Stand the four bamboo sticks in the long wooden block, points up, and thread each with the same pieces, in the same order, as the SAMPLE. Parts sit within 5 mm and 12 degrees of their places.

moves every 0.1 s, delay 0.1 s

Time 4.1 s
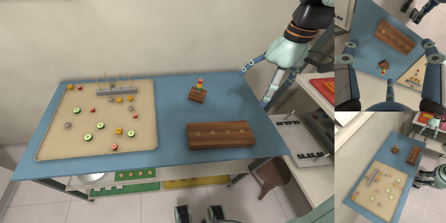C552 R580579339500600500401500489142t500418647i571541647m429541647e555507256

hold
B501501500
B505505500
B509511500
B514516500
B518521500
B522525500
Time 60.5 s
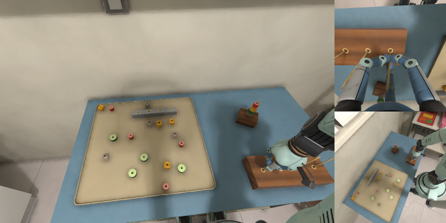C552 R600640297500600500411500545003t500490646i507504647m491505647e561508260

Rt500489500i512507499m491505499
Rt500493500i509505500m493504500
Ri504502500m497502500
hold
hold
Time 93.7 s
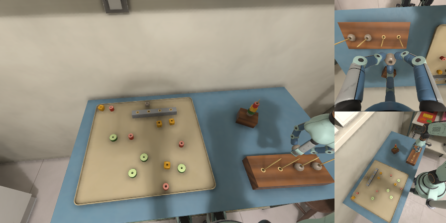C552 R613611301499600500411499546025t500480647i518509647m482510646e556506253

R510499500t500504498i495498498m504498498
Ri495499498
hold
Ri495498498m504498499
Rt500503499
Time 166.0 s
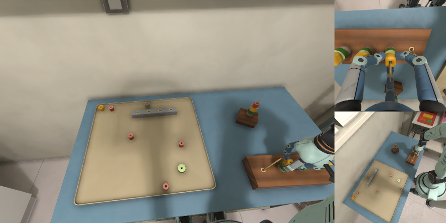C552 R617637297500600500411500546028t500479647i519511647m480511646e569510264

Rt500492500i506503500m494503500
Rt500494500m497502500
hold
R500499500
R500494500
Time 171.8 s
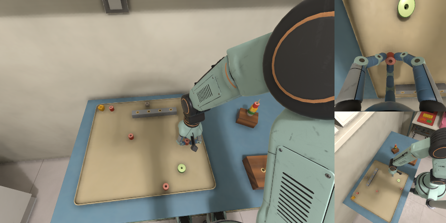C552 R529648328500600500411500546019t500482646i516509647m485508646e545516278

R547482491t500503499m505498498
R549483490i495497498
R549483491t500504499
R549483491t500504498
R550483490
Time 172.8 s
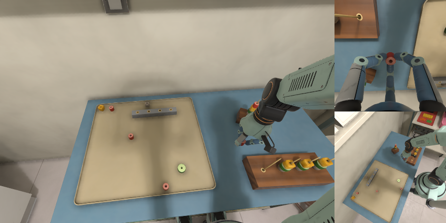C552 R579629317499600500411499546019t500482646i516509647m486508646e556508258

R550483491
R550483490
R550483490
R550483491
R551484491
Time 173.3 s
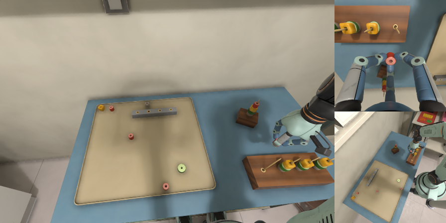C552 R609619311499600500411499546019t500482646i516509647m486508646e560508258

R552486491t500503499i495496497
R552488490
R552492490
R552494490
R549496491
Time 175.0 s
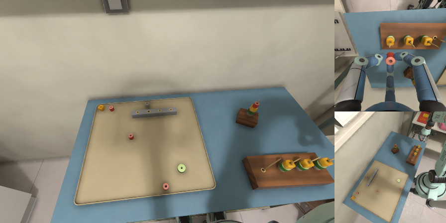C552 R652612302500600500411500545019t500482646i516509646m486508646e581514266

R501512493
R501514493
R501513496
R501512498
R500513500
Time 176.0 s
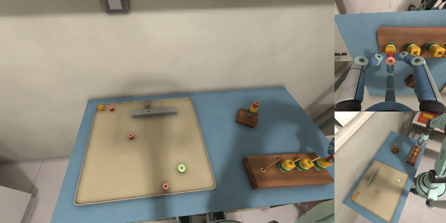C552 R652629300500600500411500546019t500482646i516509646m486508646e587517269

Rt500497500i503502500m497502500
Rt500495500i504502500m495502500
R499500500t500494500i505503500m494503500
Rt500496500i503502500
R500500500m497502500
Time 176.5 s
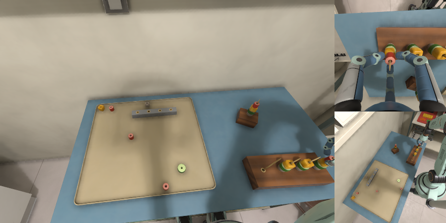C552 R652631300500600500411500546032t500476647i521512647m480511646e588518269

R501499500
R501493500
R500486500
R499477500
R497471500
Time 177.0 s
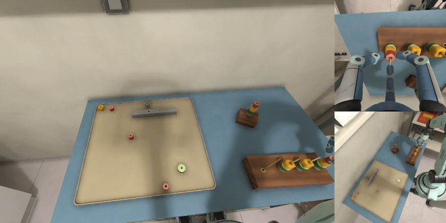C552 R652627300500600500411500546033t500475647i521512646m479512646e587517269

R489470502
R479475504
R466484508
R454494510
R448500511
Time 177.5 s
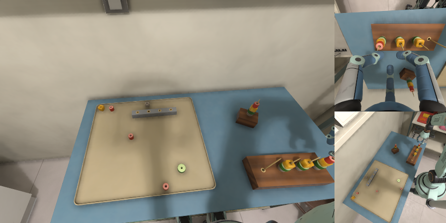C552 R637614303501600500411501546033t500475647i521512646m478512646e572510263

R447502510
R446502510
R446502511
R446504511
R445506511
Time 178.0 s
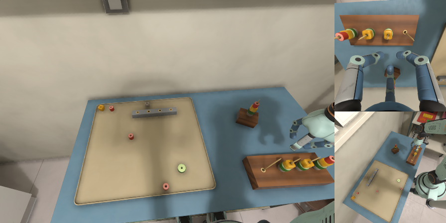C552 R608615309501600500411501546033t500475647i521512646m478512646e557507255

R447507511
R446509511
R447510511
R447511511
R446511511
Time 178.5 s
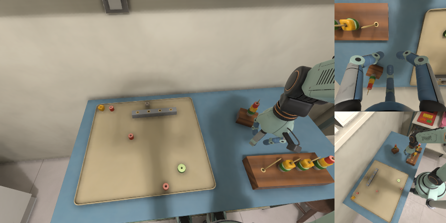C552 R579620315501600500411501546033t500475647i521512646m478512646e553506250

R447511511
R447511511
R446511512
R446511512
R446511512
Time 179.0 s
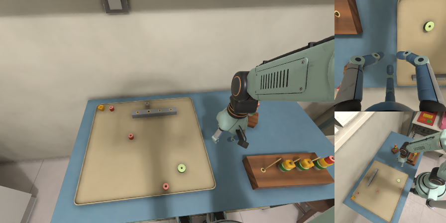C552 R553626320501600500411501546033t500475647i521512646m478512646e553506253

R446511511
R446511511
R445511511
R446511512
R446512512
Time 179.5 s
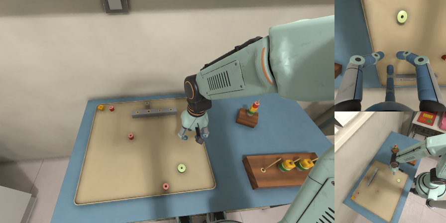C552 R524631326501600500411501546033t500475647i521512646m478512646e548510265

R446512512
R445511512
R446511511
R446512511
R446512512
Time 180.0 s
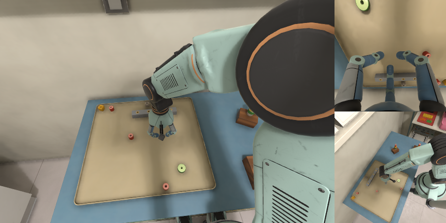C552 R495637332501600500411501546033t500475647i521512646m478512646e535518278

R446512512
R447512511
R450511510
R455510510
R467507507
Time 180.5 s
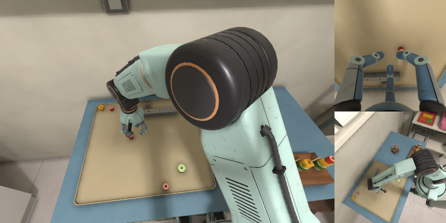C552 R465643339501600500411501546033t500475647i521512646m478512646e516532288

R480505504
R491502503
hold
hold
R500500500
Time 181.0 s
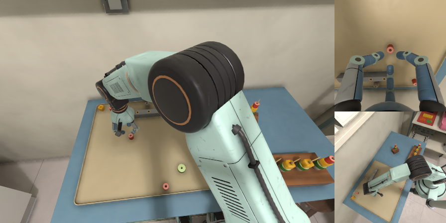C552 R459644340500600500411500546033t500475647i521512646m478512646e512535289

hold
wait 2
R500506500
R500514500
R500524500
R501530500
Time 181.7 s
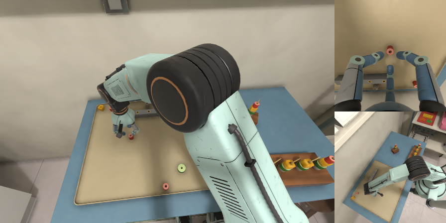C552 R459648340500600500411500546033t500475647i521512646m478512646e512537290

R501526500
R500518499t500506500i495497500m505497500
R500510499t500502499i498499499m502499499
R500505500t500504499i494497498m506497498
R500502500t500505500i496498500m504498500
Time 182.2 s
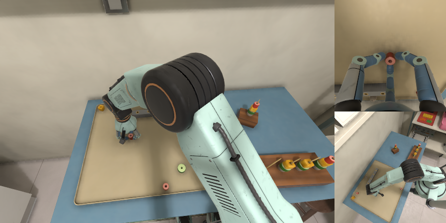C552 R459659340500600500411500546026t500479646i518511646m482510646e509542293

R500501500t500503501i498498501m502499501
Rt500503501i498499501m502499501
Rt500499500i496498500m499501500
R500499500t500503499i497498499m503498499
R500493500t500505497i495497497m505497497
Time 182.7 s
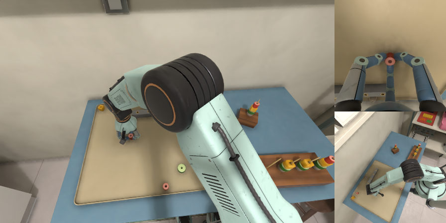C552 R459659340500600500411500546021t500481647i515509647m483510646e509542293

R501487500t500505498i497498498m505497498
R507483499m503498499
R514481497
R523481495
R531483493i498497499m503497499
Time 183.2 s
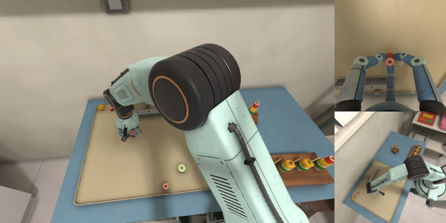C552 R465650338500600500411500546019t500482646i514509646m484510646e514535290

R542485492
R550486490i497497498m504497498
R553486489
R553487488t500505499i496497498m504496498
R553487488
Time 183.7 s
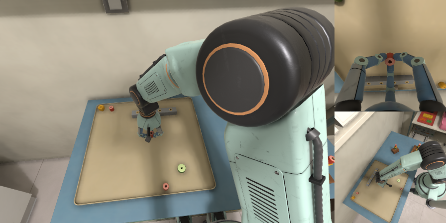C552 R491643333499600500411499546019t500482646i515509646m485509646e531521282

R553487489t500505498
R553487490
R553487489
R553487489
R553487489
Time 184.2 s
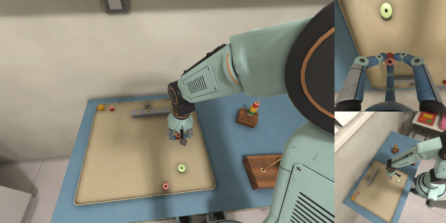C552 R520635326499600500411499546019t500483646i515509646m485509646e545512269

R552487489
R552487490
R553486490
R554486489
R553487489
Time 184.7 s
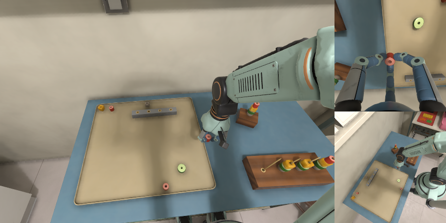C552 R546629321499600500411499546019t500483646i515509646m485509646e552508258

R554487490
R554487490
R554487490
R554487490
R554487489
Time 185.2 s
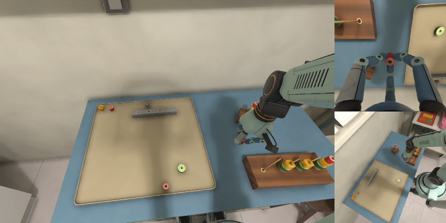C552 R578621314499600500411499546019t500483646i515509646m485509646e553506250

R554487489
R554487490i497496498
R554488490
R554489490
R555490490
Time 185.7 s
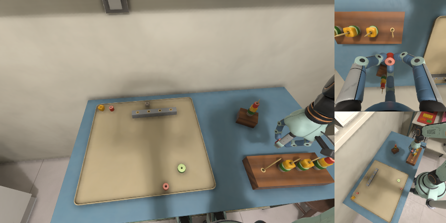C552 R607614308499600500411499546019t500482646i515508646m485509646e556507254

R555492490
R552495490
R546497491
R535497493
R522498496
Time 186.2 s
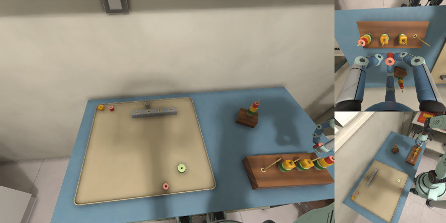C552 R632611302499600500411499545019t500482646i515508646m485509646e567509260

R511499499
R503500500
hold
hold
hold
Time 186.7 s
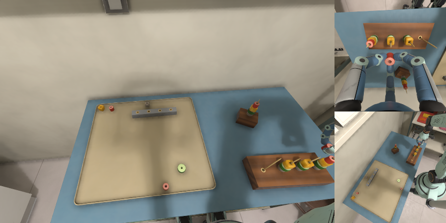C552 R634611302500600500411500546019t500482646i515508646m485509646e569509261

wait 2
R500504497
R499509495i497497499m503495498
R499512493
R499514492
R499514495
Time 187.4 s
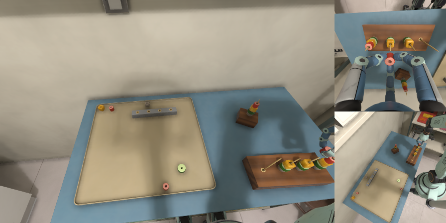C552 R634615300500600500411500545019t500482647i515508646m485508646e569509261

R499512498t500504499i499498499m502497499
R500513500
R500516500
R500520500t500505498
R501522500t500504498m502498499
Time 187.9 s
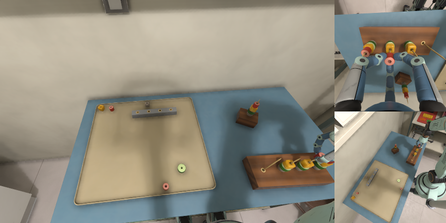C552 R634624299500600500411500546019t500482647i515508646m484508646e573511264

R500519500t500501500i500499500m501499500
R500513499t500499500i501501500m499500500
R500506500t500496500i503502500m497501500
Rt500495500i505503500m495502500
Rt500493500i505503500m494504500
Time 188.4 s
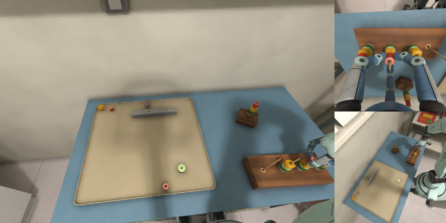C552 R634631299500600500411500546023t500480647i517509646m483509647e576513266

Rt500496500m496503500
Rm498502500
R500499500
R500494500
R500487500
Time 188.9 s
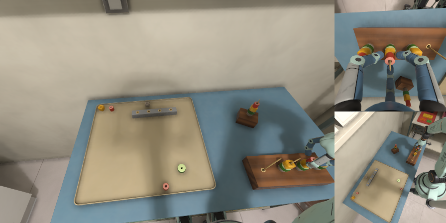C552 R634630299500600500411500546034t500475647i521512646m478512647e576512265

R500478500
R498471501
R492470504
R484474508
R472484513
